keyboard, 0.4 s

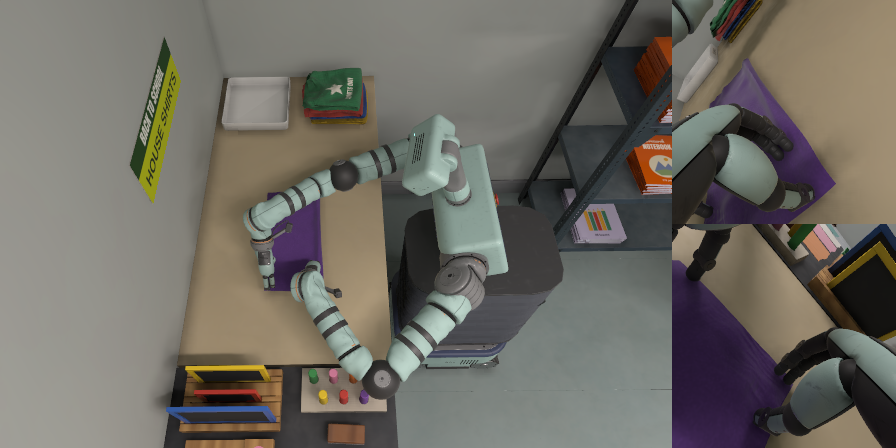R -210 1311 606, 1 100 0, 3 0 -100, 36, tips 12 15 105, 18 64 105, 4 64 105. L -79 1316 599, 0 100 0, 4 0 -100, 36, tips 13 -15 105, 18 -64 105, 3 -64 105. Base. Camera 2129, -1 86 52, 100 1 0

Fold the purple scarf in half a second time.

R> f3 s1
